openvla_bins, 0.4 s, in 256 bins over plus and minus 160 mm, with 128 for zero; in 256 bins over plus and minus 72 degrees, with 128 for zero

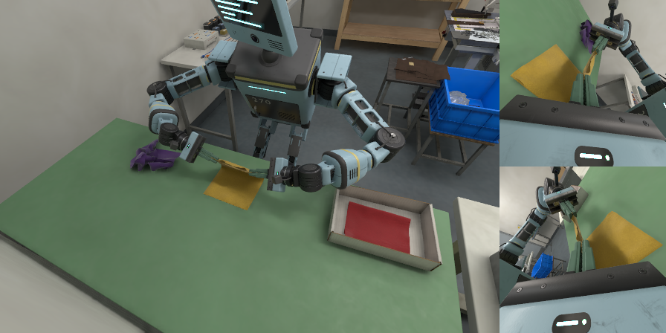R -133 -28 897, 88 47 -9, -47 88 3, 2. L 12 22 843, -85 -6 52, 12 -99 8, 2. Base. Camera 751, -5 -68 -73

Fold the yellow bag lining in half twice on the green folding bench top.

116 170 125 180 141 140 0 115 169 126 160 141 85 0 128 128 128
